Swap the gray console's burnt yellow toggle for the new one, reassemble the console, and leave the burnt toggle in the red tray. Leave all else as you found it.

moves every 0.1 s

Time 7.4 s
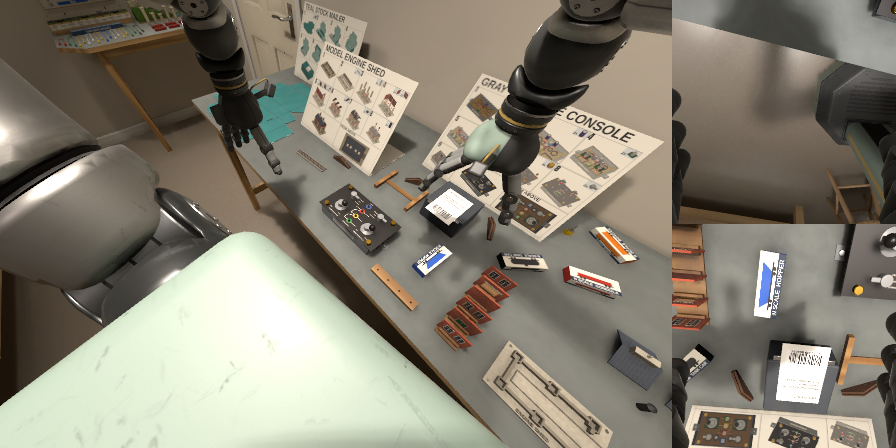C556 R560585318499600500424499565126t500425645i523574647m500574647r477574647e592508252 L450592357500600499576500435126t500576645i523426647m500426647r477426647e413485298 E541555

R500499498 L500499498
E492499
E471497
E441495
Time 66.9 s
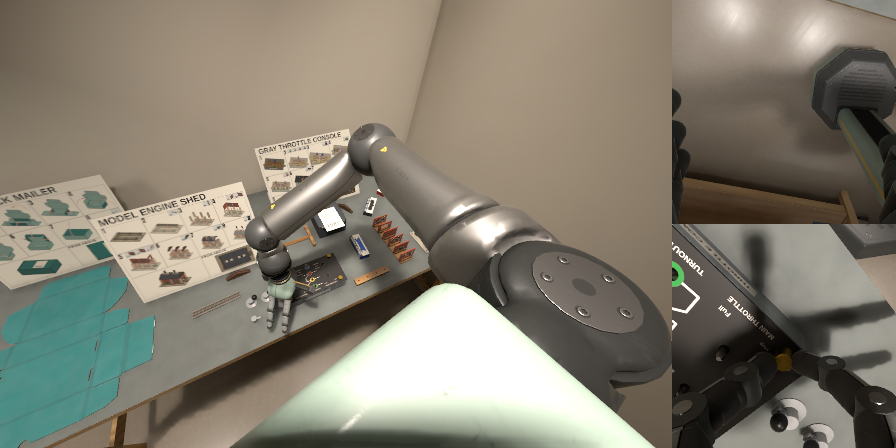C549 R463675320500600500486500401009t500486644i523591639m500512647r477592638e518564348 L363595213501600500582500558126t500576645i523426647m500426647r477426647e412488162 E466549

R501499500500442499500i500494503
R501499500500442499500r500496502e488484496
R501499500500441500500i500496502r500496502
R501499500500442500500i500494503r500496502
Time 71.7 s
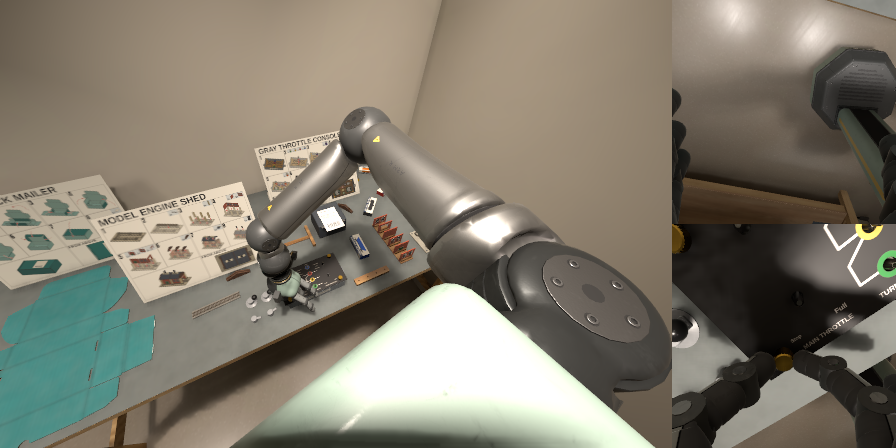C549 R463675319500600500599500485011t500485645i523579645m500513647r477577645e514558347 L363595213501600500582499558126t500576645i523426647m500426647r477426647e412488162 E466549

R501500500501556501500t500499500i500501500m500501500e507516502
R501500499501558500500t500498500i500502499r500502499
R501499498500558501500i500503499m500502500r500503499
R501499499500558501500m500502499e507514501
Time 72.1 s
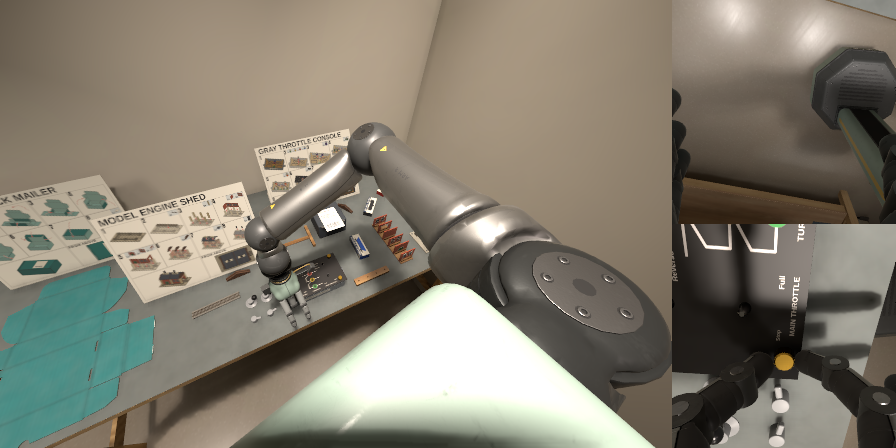C549 R463675319500600500546500411014t500483645i523581643m500515647r477579644e518565348 L363595213501600500582500558126t500576645i523426647m500426647r477426647e412488162 E466549

R502500500500559501500i500506497r500507497
R501500500500558501500i500512493m500501500r500514492e503508500
R501500500500558501500t500499500i500513491r500516490
R501499500501558500500i500512492r500515490e504509500
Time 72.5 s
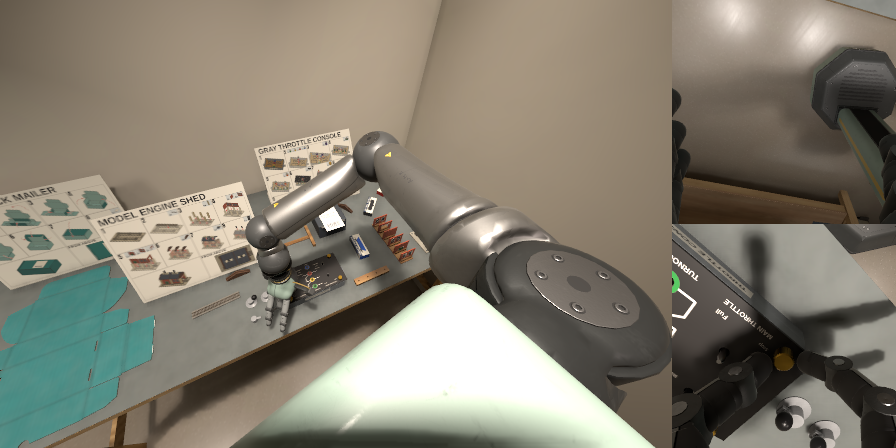C549 R463675320500600500459500409016t500483645i523592638m500517646r477591638e521570348 L363594213501600500582500558126t500576645i523426647m500426647r477426647e412488162 E466549

R502499500501557500500i500508493
R502500499500558501500t500501500i500508494m500499500r500507494e504511499
R502500500500559501500t500505500m500495500e503505500
R502499500500554501500e500499500
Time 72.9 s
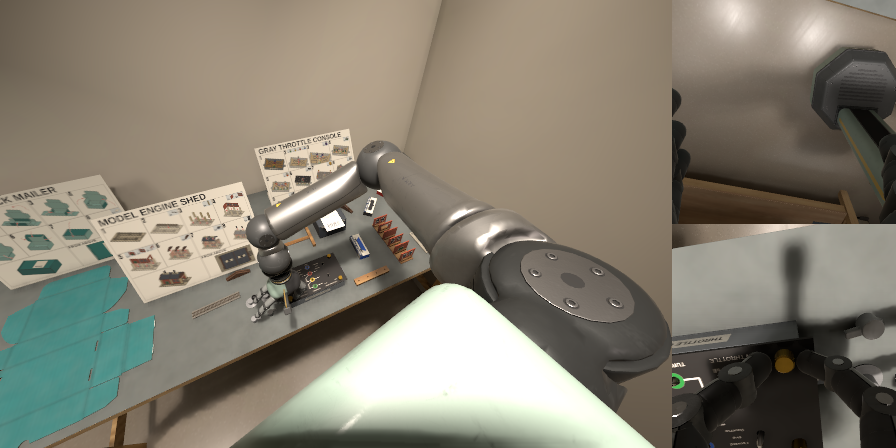C549 R463675320500600500403500475015t500483645i523602630m500516647r477601630e523574348 L363595213501600500582500558126t500576645i523426647m500426647r477426647e412488162 E466549

R502499500500533501500m500495500
R502500500500508500500t500501500m500498500
R501500500500478500500t500503498i500498501m500493497r500500501
R501499500500453500500t500506497i500495504m500488495r500498502e493489500
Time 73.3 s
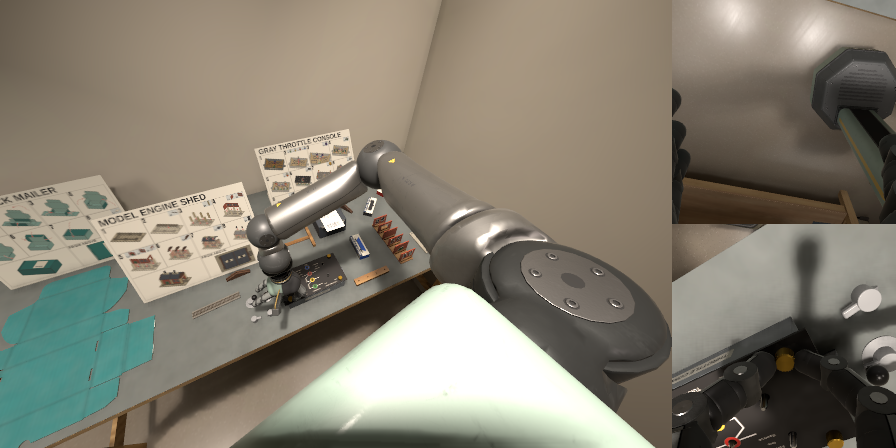C549 R463675320500600500401500489011t500485645i523602629m500514647r477602629e523573348 L363595213501600500582500558126t500576645i523426647m500426647r477426647e412488162 E466549

R501499499500443499500t500508497i500494505m500486494r500494505
R501499499500442499500i500494505r500494505
R501499500500442500500i500494505r500494505
R501499500500442500500i500494505r500494505
